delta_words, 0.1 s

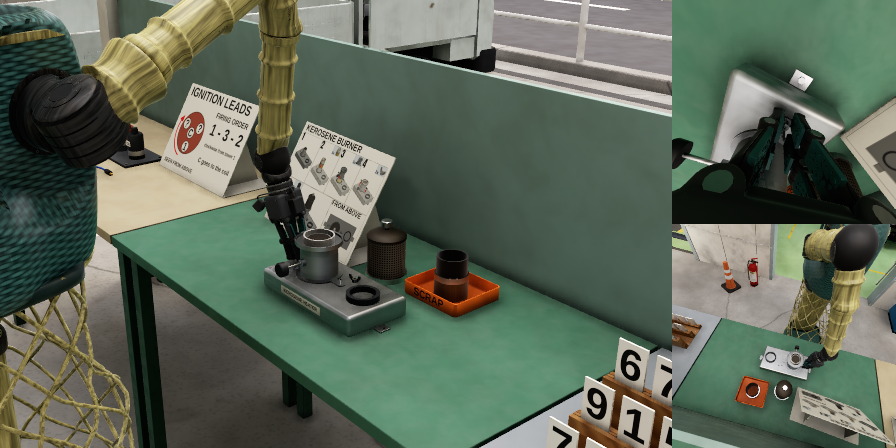R -95 828 1886, 25 95 -18, 65 -3 76, 12. Base. Camera 909, 0 37 93, 100 0 0

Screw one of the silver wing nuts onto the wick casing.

R left 2 tipaway 2 cw 9 tipright 2 close 1 B500500500
